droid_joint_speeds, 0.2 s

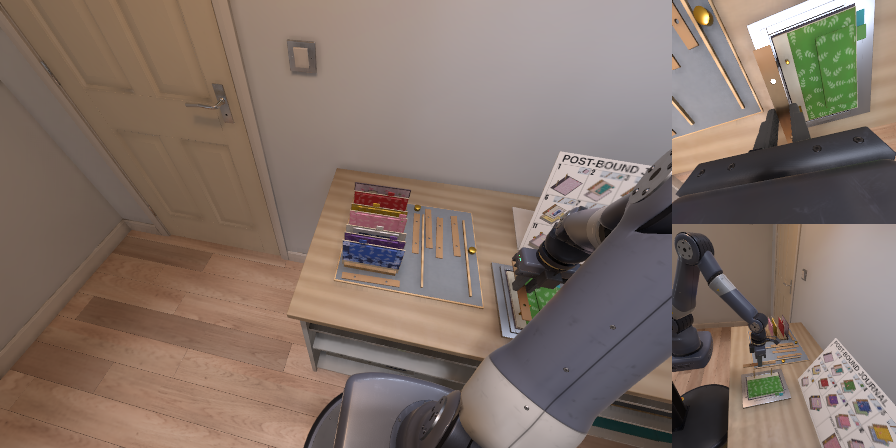R joints 28 37 96 0 47 -28, 433 -202 103, 1 0 -100, -1 -100 0, 19. Torso joints 511. Base. Camera 16 170 731, 62 14 -77, 22 -97 0

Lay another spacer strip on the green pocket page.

[0.04, 0.04, -0.01, 0.00, -0.03, -0.08, 1.00, 0.000, 0.000, 0.000, 0.00]
